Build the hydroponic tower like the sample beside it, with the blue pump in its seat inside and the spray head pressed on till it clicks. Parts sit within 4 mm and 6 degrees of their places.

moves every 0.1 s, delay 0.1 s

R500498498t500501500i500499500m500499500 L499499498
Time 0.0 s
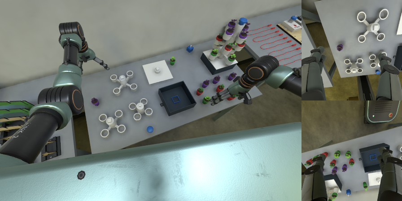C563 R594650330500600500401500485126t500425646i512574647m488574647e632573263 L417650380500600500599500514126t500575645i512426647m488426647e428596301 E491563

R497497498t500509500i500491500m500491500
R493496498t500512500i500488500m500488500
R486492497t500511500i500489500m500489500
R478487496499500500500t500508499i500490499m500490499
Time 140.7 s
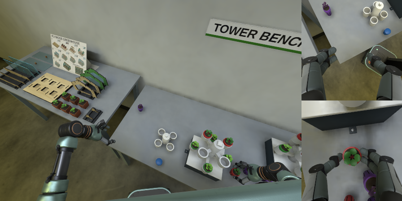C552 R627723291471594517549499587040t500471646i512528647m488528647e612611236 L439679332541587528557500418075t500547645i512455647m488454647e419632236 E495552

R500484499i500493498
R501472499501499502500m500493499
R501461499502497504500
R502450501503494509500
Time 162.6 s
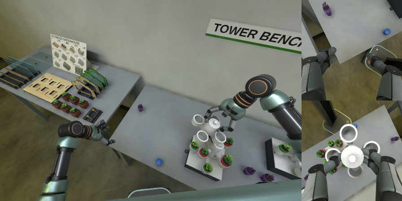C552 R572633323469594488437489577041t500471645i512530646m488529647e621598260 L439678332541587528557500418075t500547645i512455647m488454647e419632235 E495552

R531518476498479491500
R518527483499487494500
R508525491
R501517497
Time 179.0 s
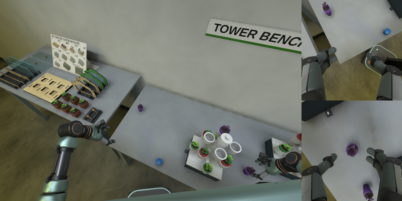C552 R648708293490599509570500572073t500454645i512544647m488544647e623597237 L439679332541587528557500418075t500547645i512455647m488454647e419632236 E495552

R499523500t500505500i500495500m500495500
R500528500t500505500i500495500m500495500
R499526500t500505500i500495500m500495500
R499520499t500505500i500495500m500495500
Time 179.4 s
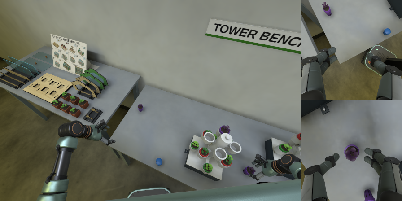C552 R649717293490599510570500572060t500461645i512538647m488538647e617606242 L439678332541587528557500418075t500547645i512455647m488454647e419632236 E495552

R499511499t500505500i500495500m500495500
R499504499t500505500i500495500m500495500
Rt500505500i500495500m500495500
R500499499t500505500i500495500m500495500
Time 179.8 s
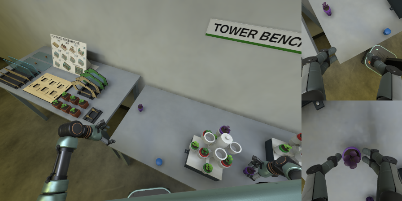C552 R648723293490599510570500572051t500466645i512534647m488534647e612611246 L439679332541587528557500418075t500547645i512455647m488454647e419632236 E495552

Rt500505500i500495500m500494500
Rt500505500i500495500m500494500
Rt500501500i500499500m500499500
Rt500504499i500497499m500497499
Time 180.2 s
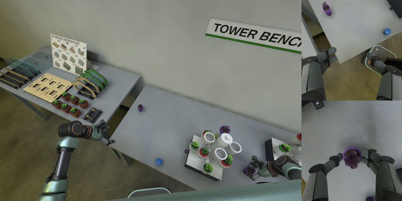C552 R648723293490599510570500572041t500471646i512528647m488528647e612611247 L439679332541587528557500418075t500547645i512455647m488454647e419632236 E495552

Rt500507498i500495498m500495498
Rt500510497i500493498m500493498
R499498499
R499492499m500493499
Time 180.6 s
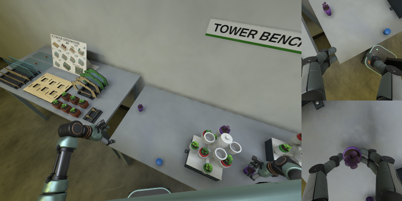C552 R648723293490599510570500572039t500472645i512528646m488528647e612611247 L439679332541587528557500418075t500547645i512455647m488454647e419632236 E495552

R500484500i500493499
R501472503
R500461508500499499500
R498454516498497499500
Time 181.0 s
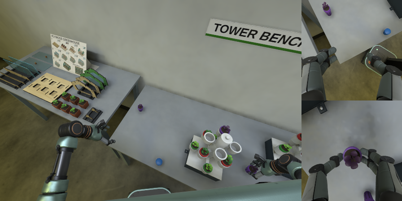C552 R649717293490599510570500572039t500472645i512528647m488528647e616607242 L439679332541587528557500418075t500547645i512455647m488454647e419632236 E495552

R496451523497496498500
R495449530497495497500
R493451533497494496500
R491453535496492496500
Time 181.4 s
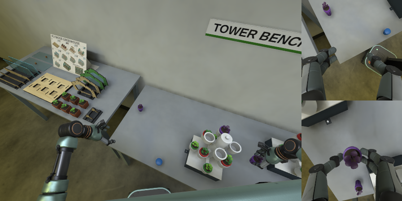C552 R647696304494600505565500576039t500472645i512528647m488528647e626592241 L439679332541587528557500418075t500547645i512455647m488454647e419632236 E495552

R489453535496491496500
R487454533497491496500
R485454532497491495500
R482454530497491496500
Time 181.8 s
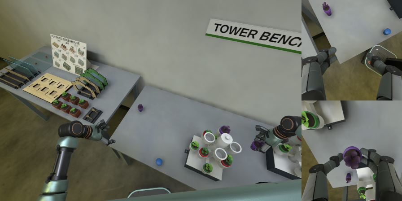C552 R643677318500600500555500583039t500472645i512528647m488528647e631583247 L439679332541587528557500418075t500547645i512455647m488454647e419632236 E495552

R479452529498490496500
R477452525498490496500
R474451522498490496500
R471452517499490498500
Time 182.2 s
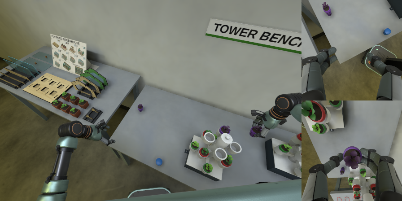C552 R635658330506600497543500590039t500472645i512528647m488528647e631581254 L439679332541587528557500418075t500547645i512455647m488454647e419632236 E495552

R470453513500490499500
R467452509500490499500
R465452505500490500500
R463455501500491502500
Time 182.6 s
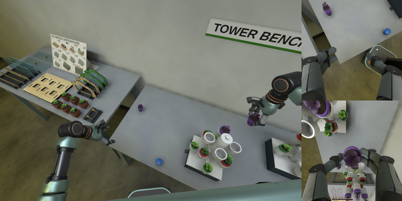C552 R622639336509600497530500595039t500472645i512528647m488528647e631580258 L439679332541587528557500418075t500547645i512455647m488454647e419632235 E495552

R461456497501491503500
R458459492501492504500
R457463487501492505500
R454470483501493507500
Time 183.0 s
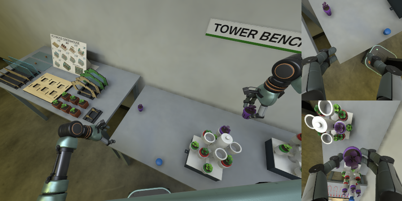C552 R606622335505600499518500598039t500472645i512528647m488528647e632577261 L439679332541587528557500418075t500547645i512455647m488454647e419632235 E495552

R451477480501493508500
R449490477500494509500
R451505476500495509500
R458523477500496508500
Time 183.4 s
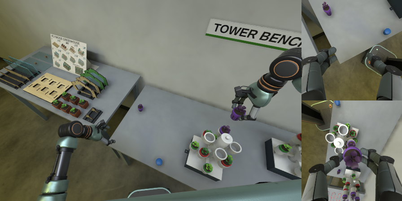C552 R586615327495600501508500600039t500472645i512528647m488528647e633573262 L439679332541587528557500418075t500547645i512455647m488454647e419632236 E495552

R467537481500497507500
R476547486500498505500
R484550491501499503500
R491543494
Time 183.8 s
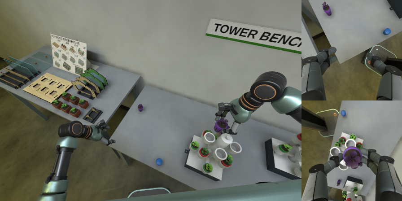C552 R573631320487599501504500600039t500472645i512528647m488528647e629585258 L439679332541587528557500418075t500547645i512455647m488454647e419632236 E495552

R496533496500500501500
R498521498
R500510499
R500503499
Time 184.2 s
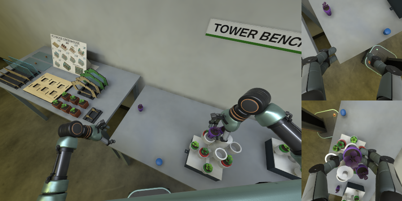C552 R572643319485599501504500600039t500472645i512528647m488528647e621600252 L439679332541587528557500418075t500547645i512455647m488454647e420632236 E495552

hold
hold
hold
R499504499500500499500
R499510499
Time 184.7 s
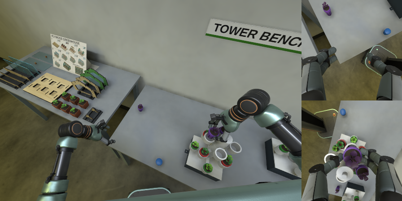C552 R572644319485599501504500600039t500472645i512528647m488528647e620601252 L439679332541587528557500418075t500547645i512455647m488454647e419632236 E495552

R499516498500500499500
R500518498
R499517498
R499513499
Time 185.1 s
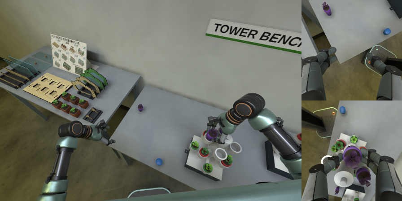C552 R572650319486599500504500600039t500472645i512528647m488528647e615608250 L439679332541587528557500418075t500547645i512455647m488454647e420632236 E495552

R500508499
R500504499
hold
hold
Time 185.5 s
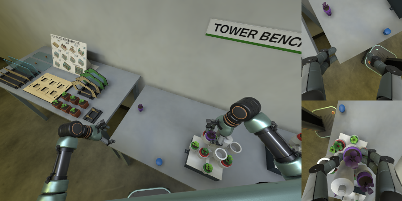C552 R572654319487599501504500600039t500472645i512528647m488528647e612611248 L439679332541587528557500418075t500547645i512455647m488454647e420632236 E495552

hold
R500498499t500504499i500496499m500496499
R500497499t500500501i500499500m500499500
R500491499t500498500i500502500m500502500
R500484499t500498500i500503500m500503500
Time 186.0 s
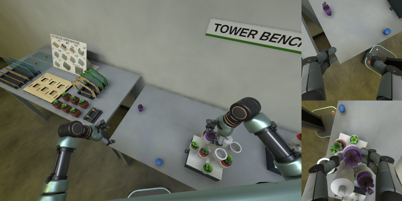C552 R572654319487599501504500600039t500472645i512528647m488528647e613611248 L439679332541587528557500418075t500547645i512455647m488454647e420632236 E495552

R500472500t500497499i500505500m500505500
R501460501t500492500i500508500m500508500
R505449504500502500500t500485500i500515500m500515500
R510442509500504499500
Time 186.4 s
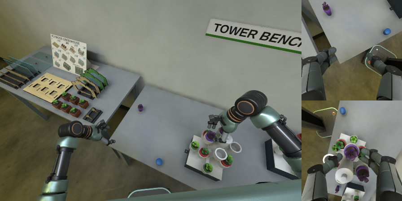C552 R572644320487599501504500600048t500467645i512532647m488532647e619603253 L439679332541587528557500418075t500547645i512455647m488454647e420632236 E495552

R518442518500507498500
R526451525500511498500t500496500
R537477531500517498500
R545504532500523497500
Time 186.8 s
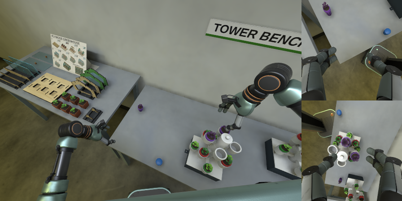C552 R579621327489599502514500599073t500455645i512545647m488544647e628586263 L439679332541587528557500418075t500547645i512455647m488454647e419632236 E495552

R548529527500527498500
R545544518500527500500
R542552509501527501500
R540556502503528501500
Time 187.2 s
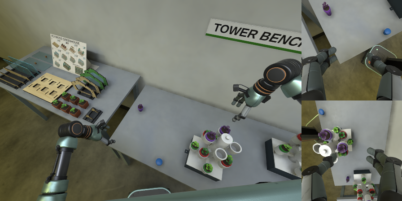C552 R597630338492600504547500588074t500454645i512545647m488545647e628585261 L439679331541587528557500418075t500547645i512455647m488454647e419632235 E495552

R536555496504528502500
R535556492505529503500
R534557488506530503500
R533557484507530503500
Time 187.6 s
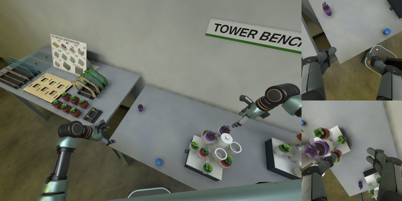C552 R613653338491599512578499562074t500454645i512545647m488545647e631581254 L439678332541587528557500418075t500547645i512455647m488454647e419632236 E495552

R531556480509530503500
R529556477510531503500
R526555474511532502500
R524554472513533501500
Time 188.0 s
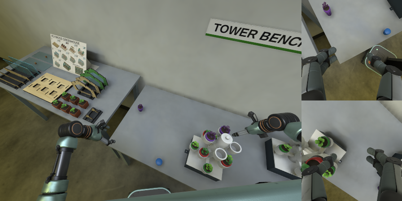C552 R627677331495596526597499523074t500454645i512545647m488545647e631583245 L439679332541587528557500418075t500547645i512455647m488454647e419632235 E495552

R521551470513532499500
R517547471513530498500
R510538478511523498500
R505531484508517498500
